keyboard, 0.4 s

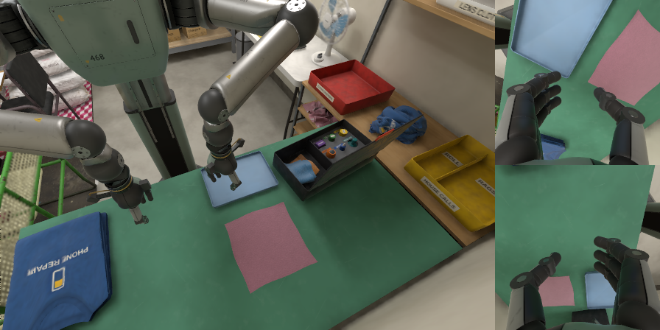R -318 632 296, 0 100 0, -36 0 93, 51, tips 0 -36 145, 23 34 147, 0 33 147, -23 34 146. L -72 634 402, 0 100 1, 73 0 -68, 51, tips 0 35 145, 23 -34 147, 0 -34 147, -23 -34 146. Base. Camera 820, 0 81 59, 100 0 0

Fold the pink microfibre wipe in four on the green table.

R> d23 w2 L> a17 f1 s14 e16 x1
